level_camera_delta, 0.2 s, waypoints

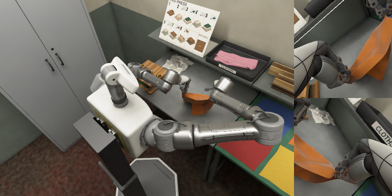R 298 1024 843, 0 100 1, 17 -1 99, 0, tips 17 41 135, 27 53 135, 6 51 134, -11 46 60. L 116 1047 920, 0 100 0, -72 0 -69, 0, tips 16 -38 135, 26 -49 134, 8 -52 135, -11 -46 60. Base. Camera 2050, -10 76 64, 99 14 0

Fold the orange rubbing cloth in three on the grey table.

R488473491499509500500t502523492i496490496m500493496r500499501 L495473507499508500500t502478492i497507497m497510494r500500500 B500500500
